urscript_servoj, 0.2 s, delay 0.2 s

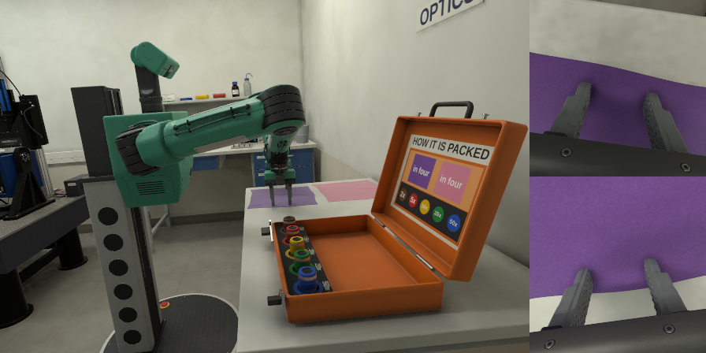R joints 104 22 -113 113 -85 69 4, 479 -34 14, 1 1 -100, 99 -11 1, 52. L joints 99 43 -108 117 90 -76 -24, 504 177 14, 0 0 -100, 99 -11 0, 52. Torso joints 511. Base. Camera 333 -1072 360, 8 97 -23, 99 -10 -7
servoj([1.8095, 0.3821, -1.9658, 1.9721, -1.4884, 1.1995, 0.0708]) # right
rq_move(135) # right
servoj([1.7246, 0.7591, -1.8897, 2.0348, 1.5744, -1.3331, -0.4198]) # left
rq_move(134) # left
set_torso([0.511])
set_base([0.000, 0.000, 0.0000])

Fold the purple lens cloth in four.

servoj([1.8046, 0.3818, -1.9690, 1.9688, -1.4932, 1.1968, 0.0691]) # right
servoj([1.7166, 0.7565, -1.8924, 2.0305, 1.5671, -1.3279, -0.4198]) # left
set_base([0.000, 0.000, 0.0003])
